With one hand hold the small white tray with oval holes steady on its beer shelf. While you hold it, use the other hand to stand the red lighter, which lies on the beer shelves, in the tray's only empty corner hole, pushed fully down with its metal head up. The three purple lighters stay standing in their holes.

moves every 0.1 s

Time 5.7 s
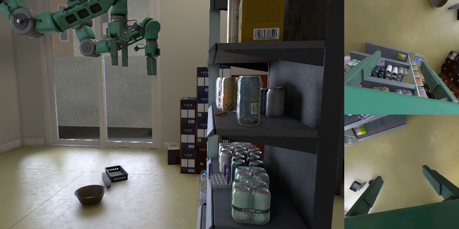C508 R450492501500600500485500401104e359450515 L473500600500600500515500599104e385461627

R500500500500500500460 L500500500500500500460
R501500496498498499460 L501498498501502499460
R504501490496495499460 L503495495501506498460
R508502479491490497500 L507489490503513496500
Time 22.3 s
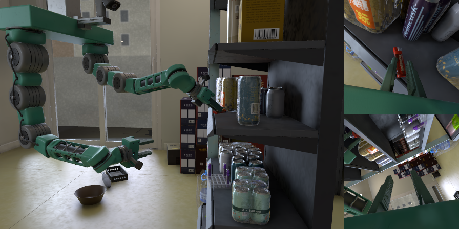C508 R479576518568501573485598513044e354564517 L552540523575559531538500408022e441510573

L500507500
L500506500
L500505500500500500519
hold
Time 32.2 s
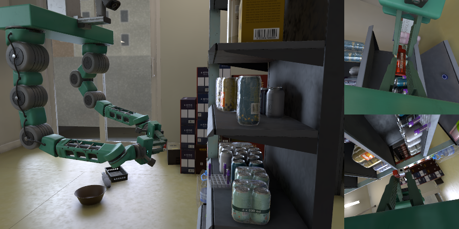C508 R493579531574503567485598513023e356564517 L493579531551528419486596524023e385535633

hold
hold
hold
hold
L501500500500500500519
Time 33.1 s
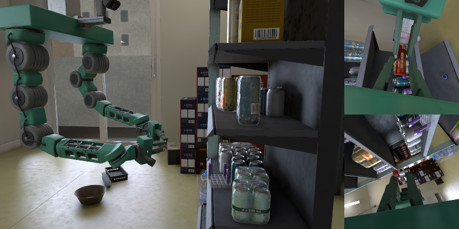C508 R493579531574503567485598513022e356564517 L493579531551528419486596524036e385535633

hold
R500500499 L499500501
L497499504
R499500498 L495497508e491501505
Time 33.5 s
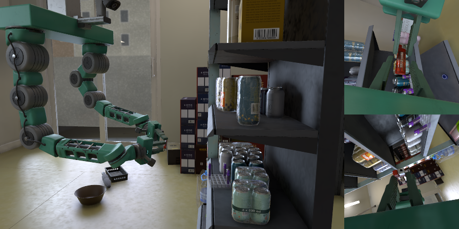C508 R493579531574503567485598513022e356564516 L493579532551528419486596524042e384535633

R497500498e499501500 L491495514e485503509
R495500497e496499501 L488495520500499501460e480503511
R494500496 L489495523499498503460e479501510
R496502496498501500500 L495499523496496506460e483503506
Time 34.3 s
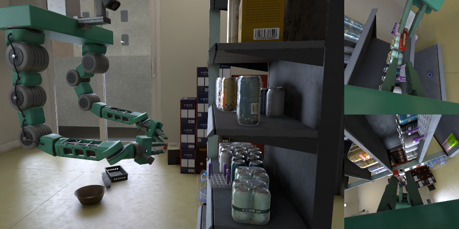C508 R495581529578512562489599495022e355564517 L494581548555531422460591508016e376540636

R527512502470506496500 L535523516485484526500
R528513502468505497500 L534523516484484526500
R528513502467504498500 L534523516484484526500
R527513502467502499500 L535523517484483525500
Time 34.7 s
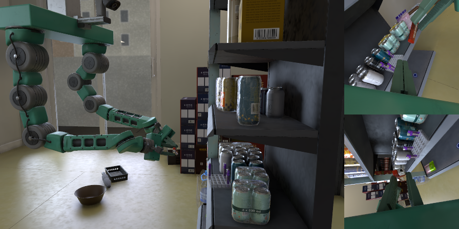C508 R506586530582533546491588453022e361563516 L509591554559535427431568477000e386542631

R527512502467501500500 L535523517484482524500
R526513501467500502500 L534523516483482524500
R526513501467498504500 L533523516483482523500
R526513500467497505500 L532522516483482522500
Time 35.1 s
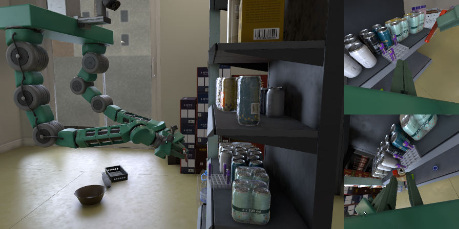C508 R516591531582550529490562422022e371561517 L521600560563539433422538449000e398541627

R526512500467496506500 L530520515485483520500
R524512501469496507500 L525516512487486516500
R521509501472495507500 L517512509491490511500
R516508500477496507500 L510508506495494507500
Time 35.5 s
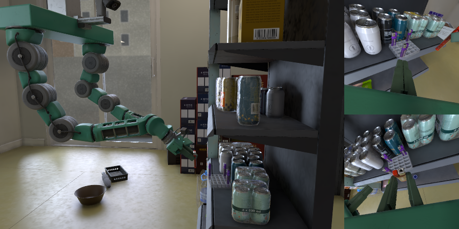C508 R528596531574567505493516402022e386556520 L534608565566543439431503427000e409540625

R510506499485497505500
R506504500491498503500
R502502499496499502500 L499500499500500500500
hold
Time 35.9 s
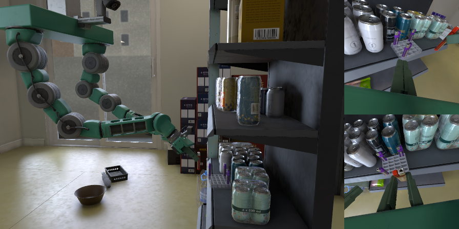C508 R531598531571571497496500400022e392553522 L535608566566544440433500426000e410539625

hold
L500500500
R500501500 L500501500
R500506500e500508500 L500506500e500506500
R500511500e500513500 L500511500e500511500
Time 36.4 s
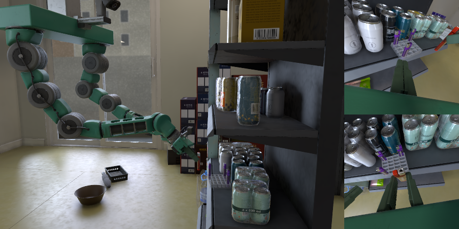C508 R531599531570571497495500400022e392554522 L535609566567544440433500426000e410540625

R500511500e499513500 L499512500e499512500
R500505500e500506500
hold
hold
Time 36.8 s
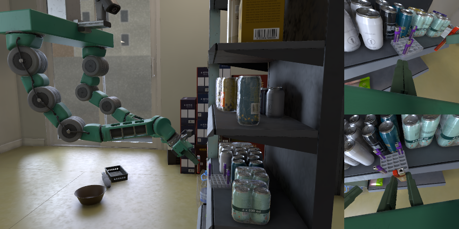C508 R531602531570571497495500400022e392558522 L535612566567544440433500426000e410543625

L500501500
L500501500
L501501500
R502501500499500500500 L506500499
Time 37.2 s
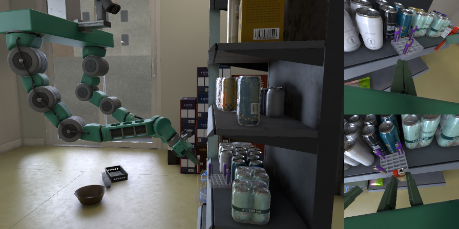C508 R531602531570571497495500400022e392558522 L535612566566544440433500426000e410543625

R505502500498500500500 L513500498
R510504500496500500500 L525499496
R515506500494500500500 L534500493
R517508500493500500500 L536503489
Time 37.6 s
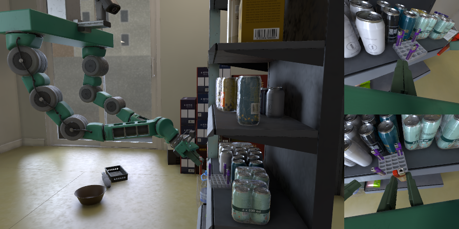C508 R534604531570571493495495400022e396555523 L543613564566544440433500426000e419543623

R517508500493499500500 L532507485
R516508499494499500500 L525511481500499500500
R514509498494500500500 L521513479
R513508498495500500500 L517513480
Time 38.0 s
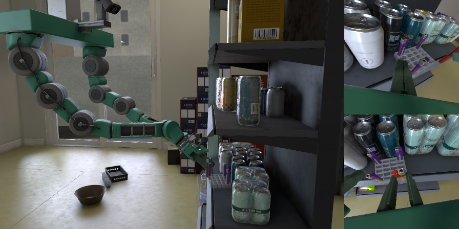C508 R541607530570570487496486401022e404550525 L555617557567544440433500426000e433543617

R511508500496500500500 L516510483
R509507500 L512509488500500500500
R505507500 L507509491
R502506499 L503508494
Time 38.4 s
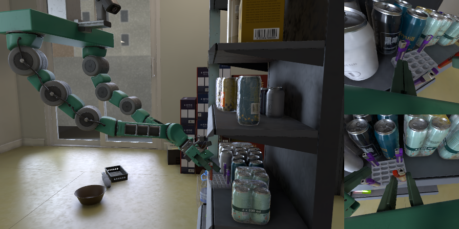C508 R545610530570569484496482402022e409546526 L560620551567543440433500426000e441543613

R501504500 L501507496
hold
L500503500
L499503501
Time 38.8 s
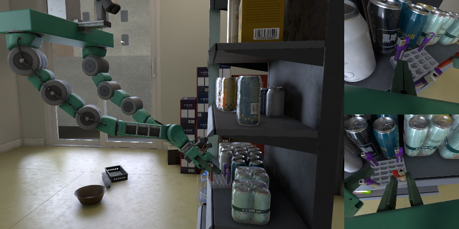C508 R545611530570569484496482402022e410545526 L561622550567544440433500426000e443543612

R500500500 L497506502
hold
L496506502
hold
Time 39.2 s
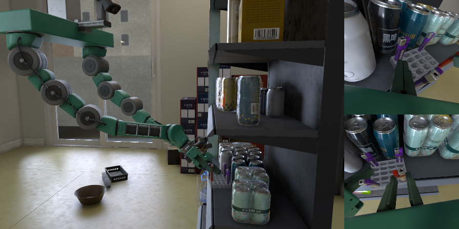C508 R546611530570569485496482402022e410545526 L561622550567543440433500426000e443544613

hold
hold
hold
hold
R498501501
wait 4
R498502500500500501500 L496507502
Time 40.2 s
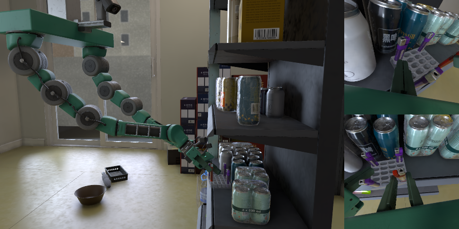C508 R545611530570569485496482402022e409545526 L561622550567543440433500426000e442544613

R497505500 L495508502
R498506500
R499505500
R500503501
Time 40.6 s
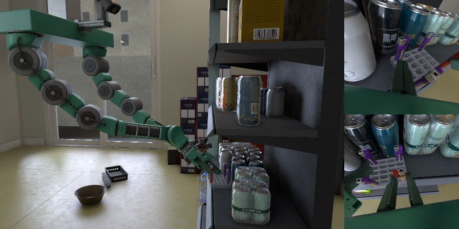C508 R545613530570570485496482402022e410545526 L561622550567542439433500426000e442544613

R500503501
R499502502
R499502503501500500500
R498502502503500500500
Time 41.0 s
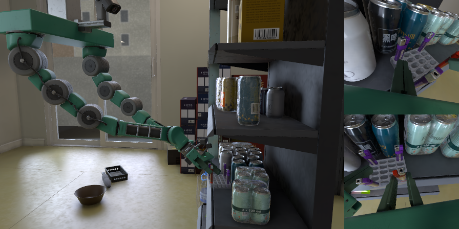C508 R546614530570570485496482402022e411544526 L561622550567542439433500426000e442544613

R498503500506500500500
R498504498508500500500
R498505498508500500500
R498505498507500500500
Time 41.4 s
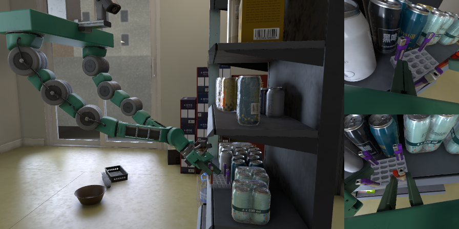C508 R545615530570571491496492400022e410545524 L561622550567542439433500426000e442544613

R499506498507500500500
R499506498506500501500
R498506498
R498506500501500500500
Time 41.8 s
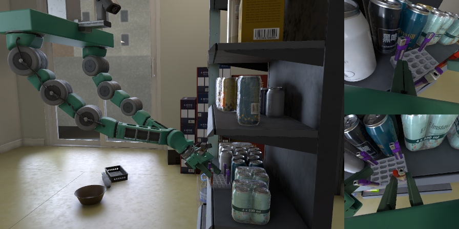C508 R545616529570571497496500400022e410545523 L561622550567542440433500426000e442544613

R497507500
R496507500
R495507500
R495508500
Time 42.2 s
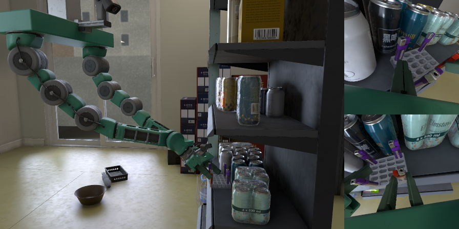C508 R545618529571571497496500400022e410546523 L561622550567542439433500426000e442544613

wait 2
R497504500500500501500
R498501500500500501518
R499500500
hold
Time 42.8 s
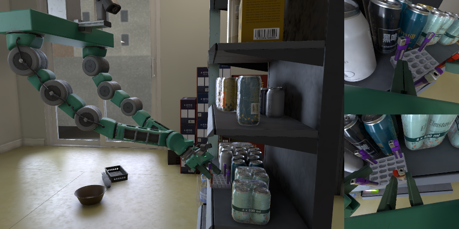C508 R545618529571570497496499400022e410546523 L561622550567542439433500426000e442544613

R499500500500500500500
hold
hold
hold
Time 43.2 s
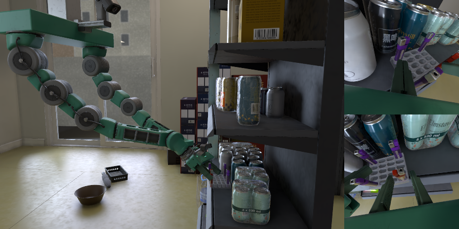C508 R545618529571571497496499400040e410546523 L561622550567542439433500426000e442544613

hold
R498500501
R495497501
R491493501
R485487500 L497504501500500501500
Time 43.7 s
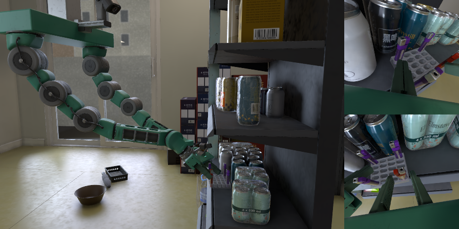C508 R544616529571570497496499400040e407548523 L561622550567542439433500426000e442544613

R478483501 L499501500500500500500
R472482502 L499499501
R468483503 L499497502
R463485503 L496493505
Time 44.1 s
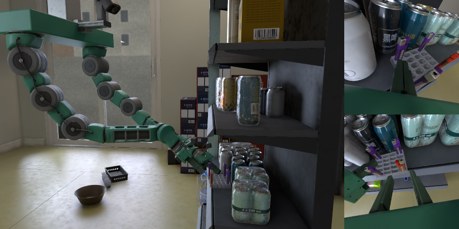C508 R533609530571571497496499400040e394556522 L560622550567542439433500426000e442544613

R461487503 L492490510
R468492503 L484488517
R478495503 L478487522500500500530
R489498502 L475486525e460509516
